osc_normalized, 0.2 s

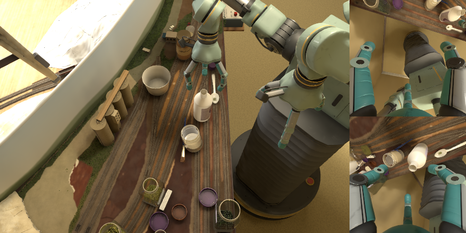R 344 -292 1176, 26 24 -93, -93 31 -18, 96, tips 0 -56 147, 48 28 147, -48 28 147. L 366 -6 1357, 0 0 -100, 0 -100 0, 142, tips 0 82 147, 71 -41 147, -71 -41 147. Camera 801 89 2031, -31 -37 -88, -73 69 -3

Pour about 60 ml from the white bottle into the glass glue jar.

[-0.001, 0.004, 0.001, 0.011, -0.006, 0.023, -0.36, 0.000, 0.000, 0.000, 0.000, 0.000, 0.000, 0.000, 0.000, 0.000, 0.000, 0.000, 0.000, 0.000, 0.000, 0.000, -1.00, 0.000, 0.000, 0.000, 0.000, 0.000, 0.000, 0.000, 0.000, 0.000]
